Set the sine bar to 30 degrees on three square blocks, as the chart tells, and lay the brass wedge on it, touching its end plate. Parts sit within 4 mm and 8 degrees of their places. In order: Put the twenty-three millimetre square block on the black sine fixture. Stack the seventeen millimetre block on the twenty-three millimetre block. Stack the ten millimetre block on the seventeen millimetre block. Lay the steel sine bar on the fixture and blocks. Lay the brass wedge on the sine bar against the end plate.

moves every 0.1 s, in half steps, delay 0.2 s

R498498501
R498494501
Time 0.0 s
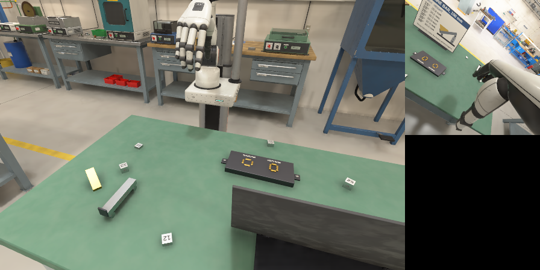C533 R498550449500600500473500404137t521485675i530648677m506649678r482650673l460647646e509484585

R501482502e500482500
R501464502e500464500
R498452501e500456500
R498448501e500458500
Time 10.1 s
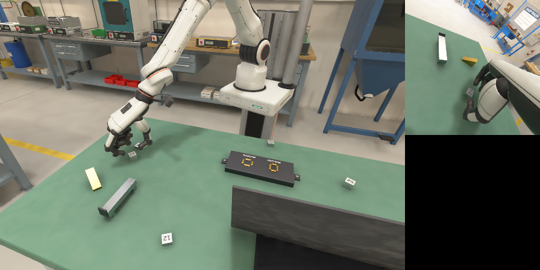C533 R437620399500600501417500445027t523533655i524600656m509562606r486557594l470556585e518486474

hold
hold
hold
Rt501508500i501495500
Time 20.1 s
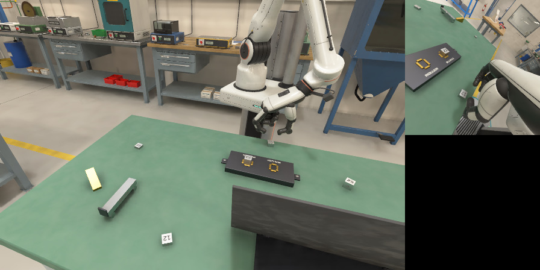C533 R568615426499600499401499514023t523536655i524598657m509562605r486557594l469556585e575470485

hold
R498502501
R498512494502498499500
R497524485
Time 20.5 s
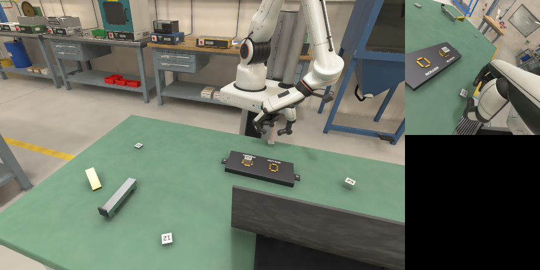C533 R568615426499600500401499514023t523536655i524598657m509562605r486557594l469556585e575470485

R497532485
R498534490499498498500
R498532497
R498524501
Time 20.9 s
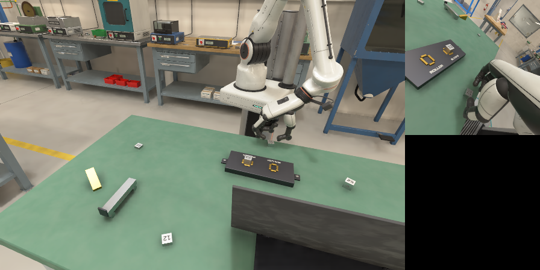C533 R568621423500600501401500513023t523536655i524598657m509562605r486557594l469556585e577473480

R500512503
R498502501
hold
hold
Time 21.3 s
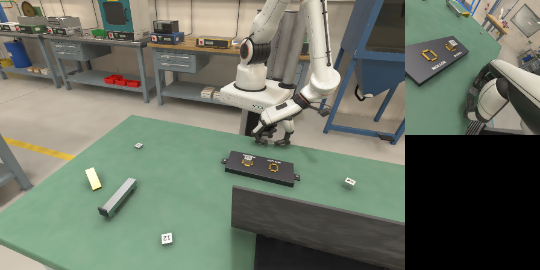C533 R568626423500600501401500512023t523536655i524598657m509562605r486557594l469556585e579475475

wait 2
Rt501506500i501495500
hold
Ri501495500
Ri500495500
Ri500495500
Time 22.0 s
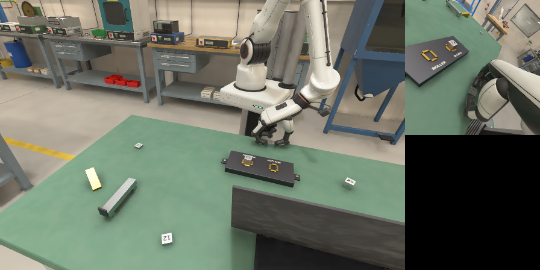C533 R568626422501600501401500512017t524540654i525594657m509562605r486557594l469556585e579475476

Rt500501500i500495500
Rt500503500i501495500
Rt500504500i501495500
Rt500504500i501495500
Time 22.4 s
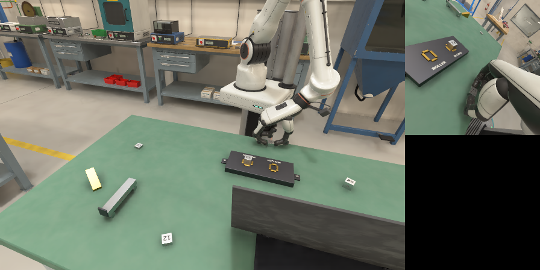C533 R568626422501600501401500512012t524542655i525589657m509562605r486557594l469556585e579475476

Rt500500499i500498499
Rt500502498i500496497m500500498r500500497l501500498
Rt501505497i501494496m500499495r500500496l501501496
R500488503t501507498r500500496
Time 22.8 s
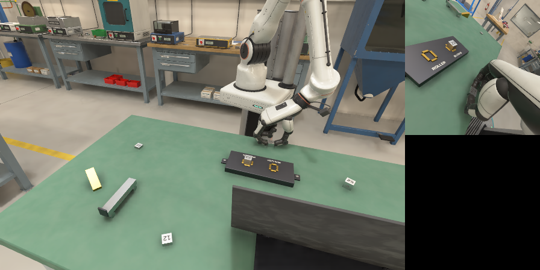C533 R568626422501600501401500512009t524544655i526586658m509562605r486557594l469556585e578475476

R500466503t501507498i501494498m500500495r500500496l501501496
R495448496500502500500m500500495r500500496l501501497
R486438488r500500496l501501497
R471444469500506500500i501493497m500500496r500501496l500501497
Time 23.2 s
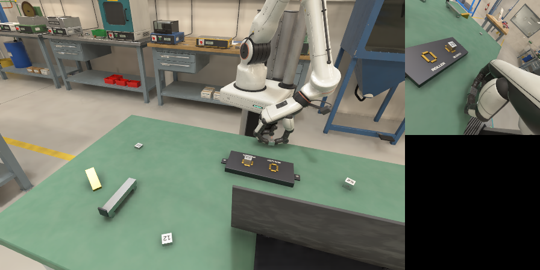C533 R568623423501600501401500512007t525544654i526585656m509561600r486557590l470557581e577473478

R452456448500510500500m500500496r500501496l500500497
R437468432500512500500m500500496r499501496l500500497
R434474427500512500500m500501496r499501496l500501497
R433474425498512501500
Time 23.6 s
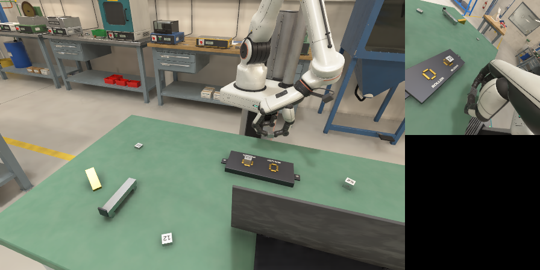C533 R562611416501600501401501516008t525544654i525585656m509561594r486558585l470558576e572471482

R434474427498512501500m500502498r500502497l500501498
R440488435498512501500
R445512443500510503500
R461530459500508503500
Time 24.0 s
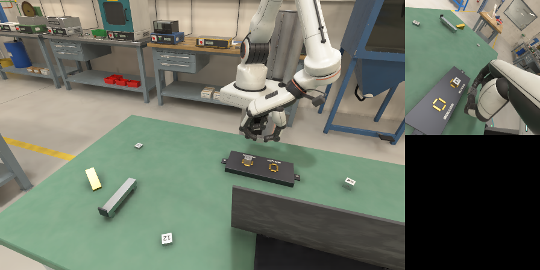C533 R547605399502600501403502526008t525544654i525585656m509562590r486559581l469559573e568474474

R482536481
R495528496
R500512503
hold
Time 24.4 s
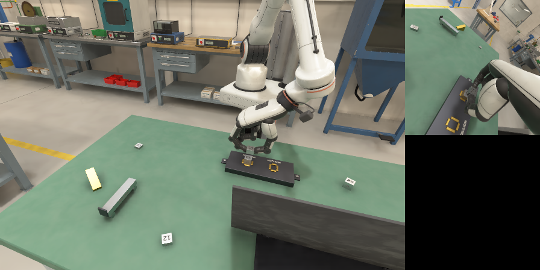C533 R539610390502600502405501531009t525544654i525585656m509563590r486560580l469559573e565480463

hold
R501498502497500500500
hold
hold
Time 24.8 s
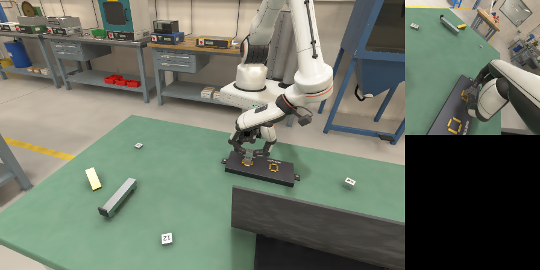C533 R539612390501600501405501531009t525544654i525585656m509563590r486560580l469559573e566481463

R498498504
R496502505498502501500
R498504504
R500504503
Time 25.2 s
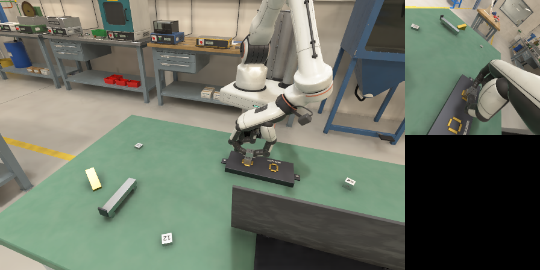C533 R539612390501600500405501531009t525544654i525585656m509563590r486560580l469559573e566481463

R500504503
R500506503
R500506503
R498504501
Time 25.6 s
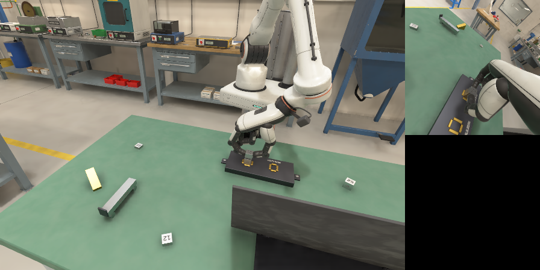C533 R539614390501600499405501532009t525544654i525585656m509563590r486560580l469559573e566481462

R498504501
R500504503
R500498503
hold
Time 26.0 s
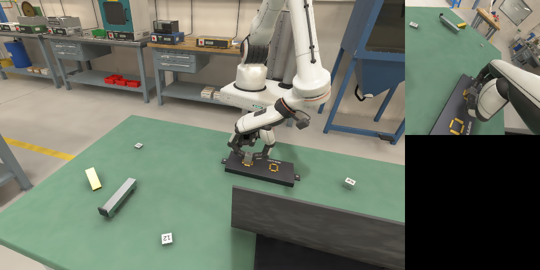C533 R539615390501600499405501532008t525544654i525584656m509563590r486560580l469559573e566482461

R500498503
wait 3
Rt500506498i501495498m500501499r499501499
Rt500502499i500498499r500501500
Rt500499500i500501500m500499500r500499500
Rm500499501r500499500
Rt500498500i500502500
Rt500498500i500502500
Rt500495501i499505500m500500501r500500501l500500501
Rt500496500i499506500m500499507r500497504l500500504
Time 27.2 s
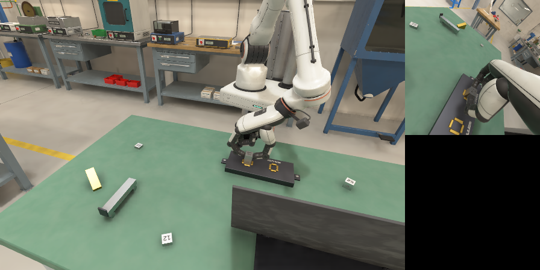C533 R539615390501600499405501532012t525542654i525587657m509563590r486559580l469559573e566482462

Rt500499500m500499508r500498508l501497507
Rm500500509r500499506l502495506
Ri500501500m500500508r500500504l501498506
Rm500500507r500500503l501499505
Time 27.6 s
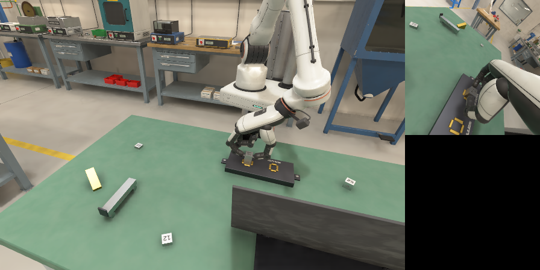C533 R539615390501600499405501532017t525539654i524593657m509562597r486557586l469557578e566482462

Rr500500503
Rr500500503
Rr500500503l500500501
Rt500498500i500501500r500500503
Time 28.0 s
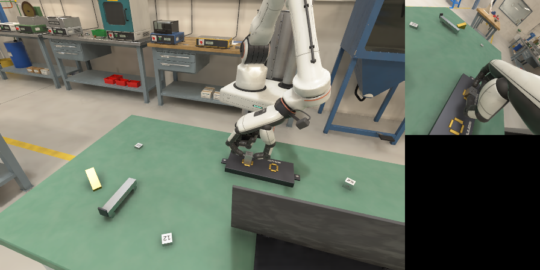C533 R539615390501600499405501532017t525540655i524594657m509562605r486557590l470555584e566482462

R500480503t499496500i499504500
R500458503
R492444506
R480440509500502500500
R451458517
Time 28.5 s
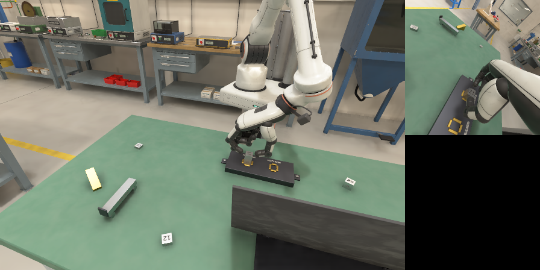C533 R539611390501600499405501532022t524537654i524597657m509562605r486557593l470555584e565480464

R421484526502504499500
R403502532
R401506530501504502500
R403504532500504503500
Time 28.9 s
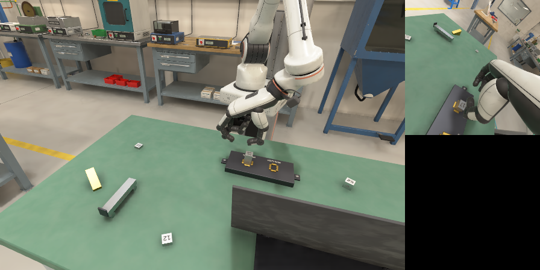C533 R528602393502600500406502534023t524536655i524598657m509562605r486557593l470555584e561476470

R403506532500504503500
R398506532500504503500
R398508532500504503500
R401506533500504503500
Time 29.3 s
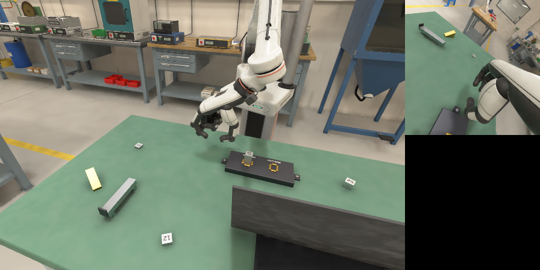C533 R507604400502600500407502536023t524536655i524598657m509562605r486557593l470555584e554475473

R401506533500504503500
R400506531501504504500
R403506532501504504500
R403506532500504503500
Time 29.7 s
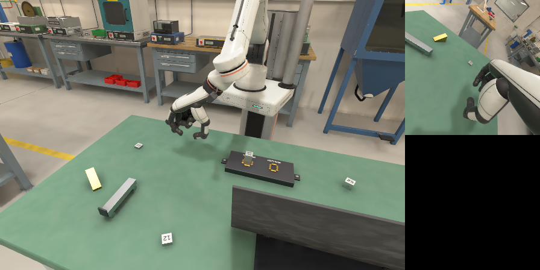C533 R485606406502600500408502539023t524536655i524598657m509562605r486557593l470555584e545476474

R403506532500504503500
R400506531500506503500
R403508532
R407512531501504504500
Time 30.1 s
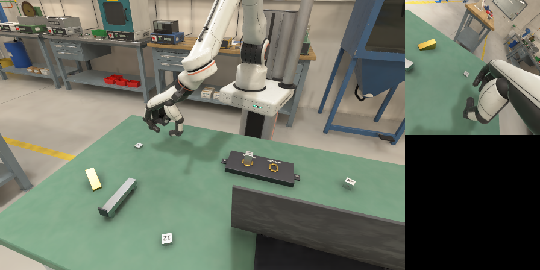C533 R463607413502600500409502541023t524536655i524598657m509562605r486557593l470555584e536478473

R415518528501504504500
R442528519
R472534510
R494524502
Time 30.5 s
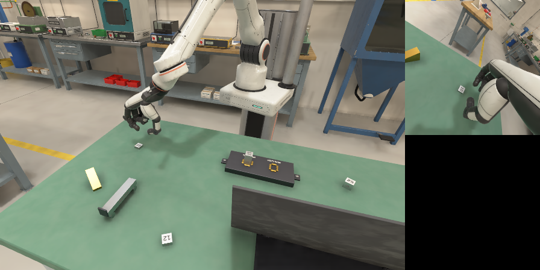C533 R443610420502600500410502544023t524536655i524598657m509562605r486557593l470555584e527483473

R500510500
hold
hold
hold
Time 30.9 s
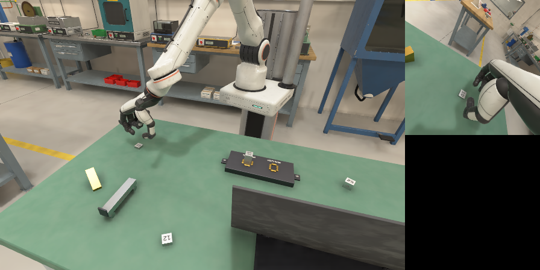C533 R439616421501600500410501544023t524536655i524598657m509562605r486557593l470555584e523486471

hold
R500508493
R498520484
R498532484
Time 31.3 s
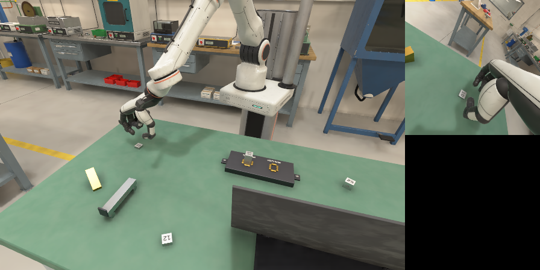C533 R439616420500600500410500544023t524536655i524598657m509562605r486557593l470555584e523486471

R499534488
R501530494
R502522499
R501510502
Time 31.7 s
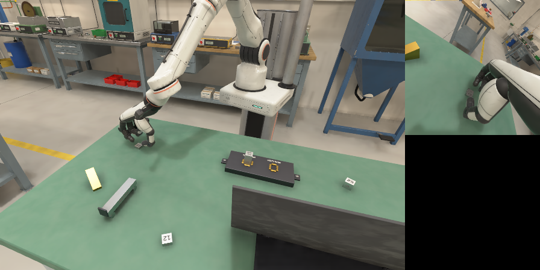C533 R438623417501600500410500544023t524536655i524598657m509562605r486557593l470555584e521490467

hold
hold
hold
R501500502
R501502502
